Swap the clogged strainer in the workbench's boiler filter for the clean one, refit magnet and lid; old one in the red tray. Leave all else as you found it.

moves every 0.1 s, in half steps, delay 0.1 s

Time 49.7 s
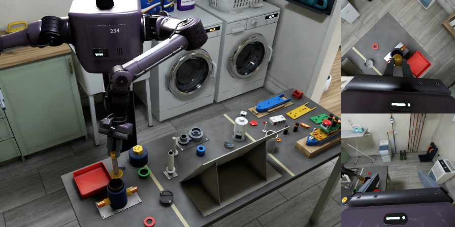C539 R355660448543552427414500449110e309659562 L451713461487593465406500534021e523618511

L514530598500506500500
L511552585500506500500
L508576559
L504594533
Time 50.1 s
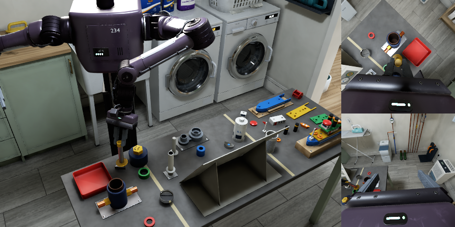C539 R355660448543552427414500449110e309659562 L453724478486593465407500538021e527622511

L503602516e481560477
L502596506e478556480
L503574503
L501554504
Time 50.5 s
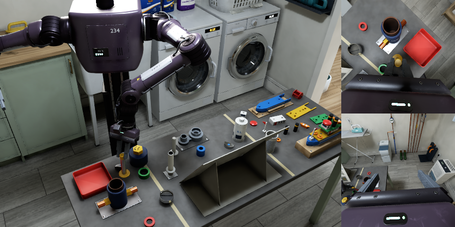C539 R355660447543552427414500449110e309659562 L454745480486593466407500538021e524635507

L503538503
L503526503e502530499
L501512502
hold
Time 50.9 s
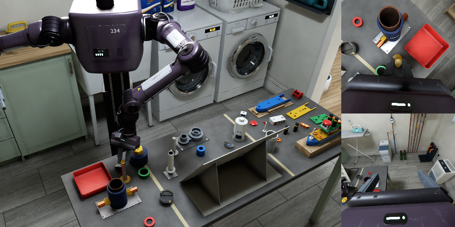C539 R355660448543552427414500449110e309660561 L454752480486593466407500538021e523641507

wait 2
L503500503500500500540
L503500503500500500540
L503500503500500500540
L503500503500500500540
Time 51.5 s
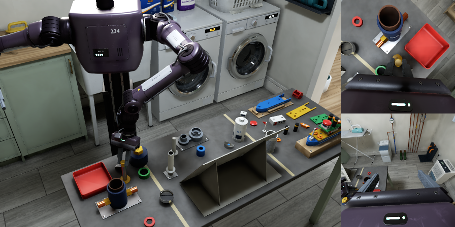C539 R355660448543552427414500449110e309660561 L454752480486593466407500538021e523641507

L501500502500500500540
L501498502500500500534
hold
hold
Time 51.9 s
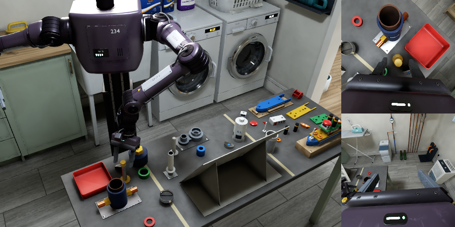C539 R355660448543552427414500449110e309660561 L454752480486593466407500538061e523641507

hold
hold
L501486502
L501466502
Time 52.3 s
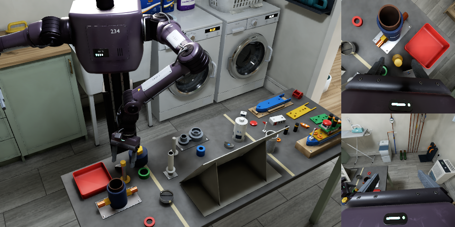C539 R355660448543552427414500449110e309660561 L454752480486593466407500538076e523641507

L501448492
L498438470498498501500
L495448447498496501500
L493470420498494501500
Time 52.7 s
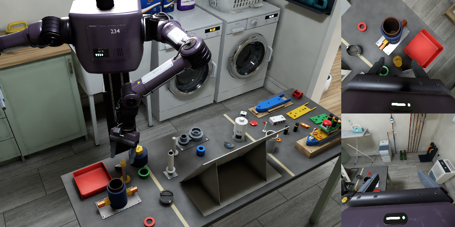C539 R355660448543552427414500449110e309660561 L453740475486593465407500537076e525634508

L488490405498494501500
L489502402e455506480
L491518421497496500500e456516482
L495542454
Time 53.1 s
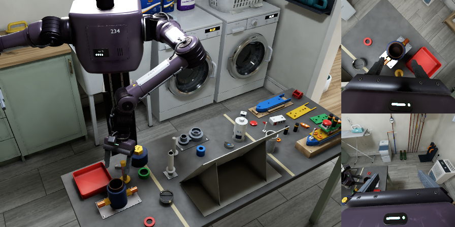C539 R355660447543552427414500449110e309659562 L450739454487592464406500533076e517635505

L501552483
L503542497
L503526503
L503512503500500500500
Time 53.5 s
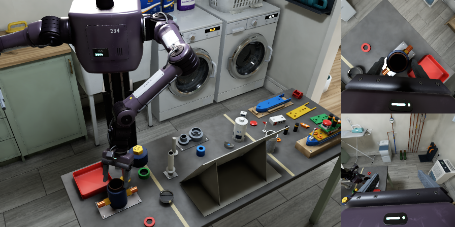C539 R355660448543552427414500449110e309660562 L450748450488592463405500532076e514641504

hold
hold
hold
L501496502500500500460
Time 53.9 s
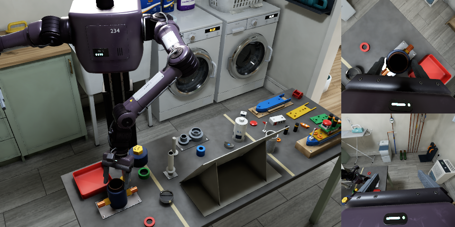C539 R355660448543552427414500449110e309660562 L450750450488592464405500532076e514642503

L501498502500500500460
L501498502498500501460
hold
L503498503500500500500
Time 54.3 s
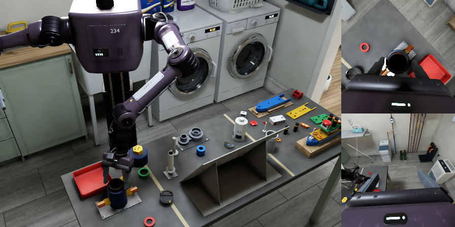C539 R355660448543552427414500449110e309660562 L450750450487592463405500532076e514642504

hold
hold
L501498502500500500460
L501498502500500500460
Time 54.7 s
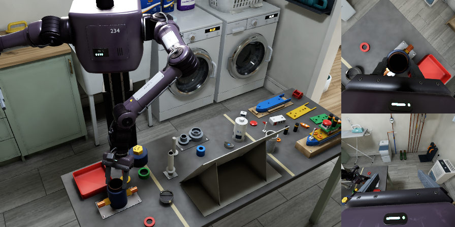C539 R355660448543552427414500449110e309660562 L450750450488592463405500532055e514642504

L501498502500500500490
L501486502500500500490
L503462503500500500490
L503436503
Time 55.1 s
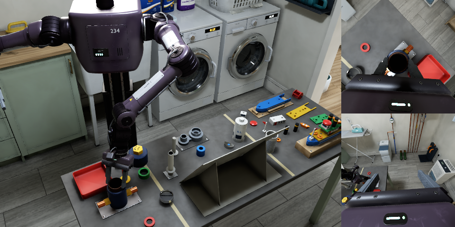C539 R355660447543552427414500449110e309660562 L450746450488592464405500533055e515640504

L503420503
L501410504e513448510
L501408504e508448509
L484420516500504500500e501456507
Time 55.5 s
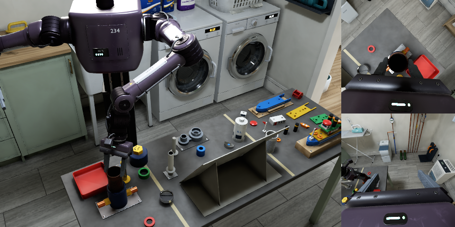C539 R355660448543552427414500449110e309659562 L450727450488592463405500532055e518629506

L454448539500514500500e484472500
L430476559500520500500e468486493
L419496568500522500500e458498488
L417510569500524500500e452506486
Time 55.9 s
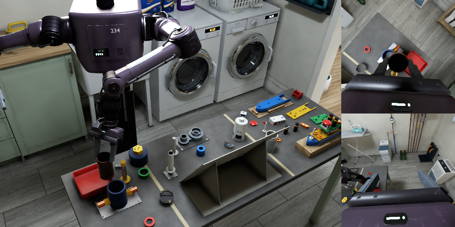C539 R355660448543552427414500449110e309659562 L439721459484592465409500542055e515624506

L420522570500524500500e449514486
L432540562500520503500e449526486
L448566547500516503500
L469586529500510500500
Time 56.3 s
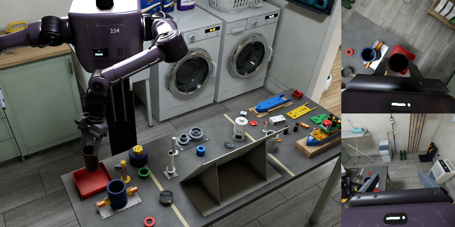C539 R355660448543552427414500449110e309659561 L421730474478592468418500558055e502630502

L489596515500504500500
L500586506
L503564503
L503546503
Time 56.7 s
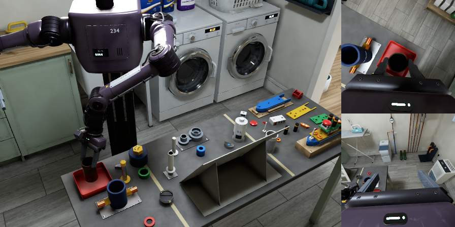C539 R355660447543552427414500449110e309659561 L419749475477592469420500559055e497642501

L503534503
L501520502
L501506502
hold
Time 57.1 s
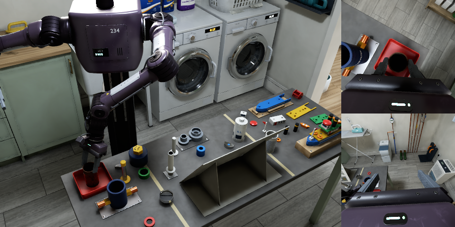C539 R355660448543552427414500449110e309659562 L419754475477592469420500559055e496645501

hold
L503502503500500500521
hold
hold
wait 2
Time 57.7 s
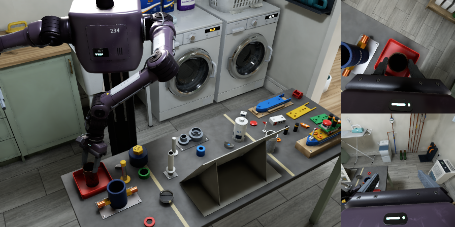C539 R355660448543552427414500449110e309659561 L419754476477592469420500559070e496645501

hold
L503484503
L503460500500498500500
L507434502500492500500e507458499
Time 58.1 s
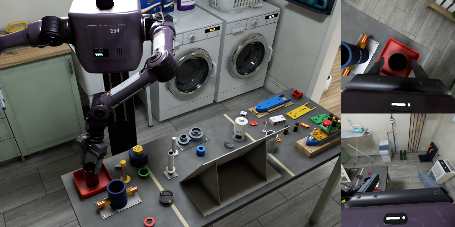C539 R355660448543552427414500449110e309659561 L419752476477592469419500559076e497643501

L517414504500482500500e514448501
L540420511500474500500e529456504
L576452519500470500500e555470509
L601478524500470500500
